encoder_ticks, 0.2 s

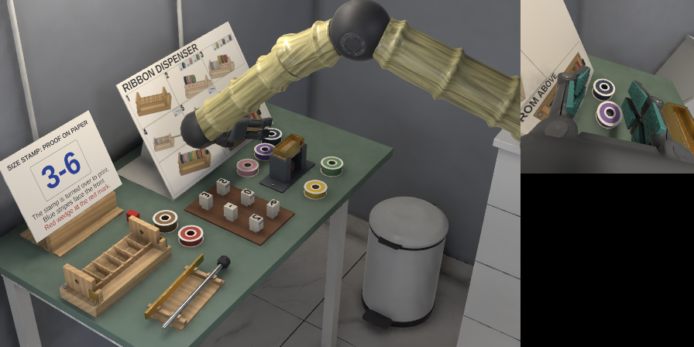R joints 117 17 -15 73 -59 -79 -44, 722 -715 94, -54 -74 -39, -81 59 0, 63. Torso joints 563. Camera 754 986 1153, -2 -81 -58, -100 3 0
3382,2238,1876,2873,1374,1150,1546,63,563

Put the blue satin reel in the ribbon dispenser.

3380,2256,1876,2881,1358,1162,1556,62,563
